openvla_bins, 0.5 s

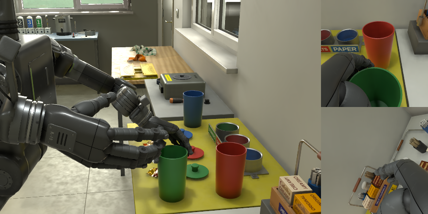R -42 16 549, 65 -18 73, 69 53 -49, 96, tips 15 -12 123, 21 106 124, 4 106 125, -13 107 122, -28 104 102. L 41 151 1094, 25 95 -17, -89 16 -43, 96, tips 15 13 122, 21 -105 124, 4 -99 125, -12 -96 121, -28 -97 106. Base. Camera 662, 0 -94 -34

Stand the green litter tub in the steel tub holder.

128 128 128 128 128 128 255 128 128 128 128 128 128 128 128 128 128 128 128 128 128 128 128 124 127 128 128 128 200 128 110 132 127 142 128 128 137 128 128 134 128 129 134 130 128 128 128
